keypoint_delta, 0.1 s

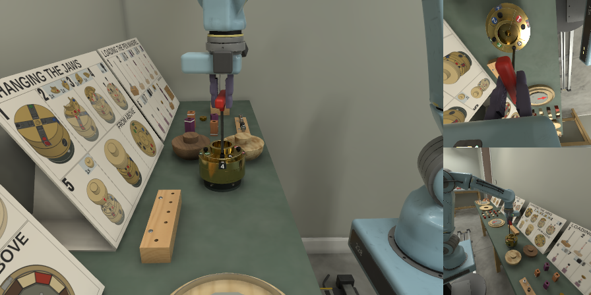R 6 153 571, 0 100 0, 99 0 -13, 15. Camera 350, 0 40 92, 100 1 0

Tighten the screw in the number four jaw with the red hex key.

R500501503515500491486500507
